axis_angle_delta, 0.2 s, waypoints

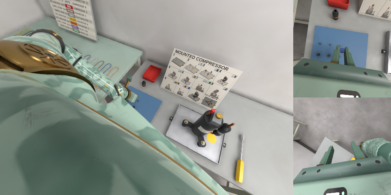R 327 -515 320, -19 -31 -93, -87 50 1, 55. L 302 371 124, 52 9 -85, 17 -99 0, 14. Base. Head 44 59. Camera 75 47 749, 37 36 -86, 69 -72 0

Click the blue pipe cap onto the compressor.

right position: 0.0 0.0 0.0
left position: 1.8 -5.1 2.0; rotation: 0.00 0.00 -1.00 4.0; gripper: 0.0
base: 0.0 0.0 0.0
head: -0.1 -0.1
